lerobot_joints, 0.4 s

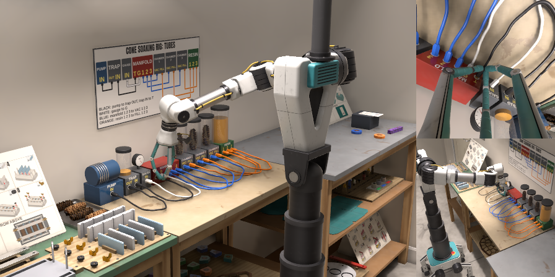R joints 79 20 -104 85 70 -67 -25, 660 -23 893, 19 2 -98, -11 99 0, 3, tips 0 -13 199, 6 1 199, -4 3 199. Torso joints 477. Base. Camera -891 1451 1634, 64 -72 -26, -75 -66 0
{"j1.pos": 78.8, "j2.pos": 19.7, "j3.pos": -103.8, "j4.pos": 84.6, "j5.pos": 69.9, "j6.pos": -67.1, "j7.pos": -24.8, "grip.pos": 2, "thumb_x.pos": 0.0, "thumb_y.pos": -12.9, "thumb_z.pos": 199.0, "index_x.pos": 5.5, "index_y.pos": 0.9, "index_z.pos": 199.2, "middle_x.pos": -4.1, "middle_y.pos": 3.1, "middle_z.pos": 199.5, "t1.pos": 477.2, "forward.pos": 0.0, "left.pos": 0.0, "turn_left.pos": 0.0}

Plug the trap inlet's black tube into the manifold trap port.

{"j1.pos": 78.8, "j2.pos": 19.7, "j3.pos": -103.7, "j4.pos": 84.5, "j5.pos": 69.8, "j6.pos": -67.0, "j7.pos": -24.9, "grip.pos": 11, "thumb_x.pos": 0.0, "thumb_y.pos": -15.4, "thumb_z.pos": 199.3, "index_x.pos": 13.7, "index_y.pos": 7.7, "index_z.pos": 199.7, "middle_x.pos": -13.5, "middle_y.pos": 7.5, "middle_z.pos": 199.8, "t1.pos": 477.2, "forward.pos": -0.1, "left.pos": 0.0, "turn_left.pos": 0.0}
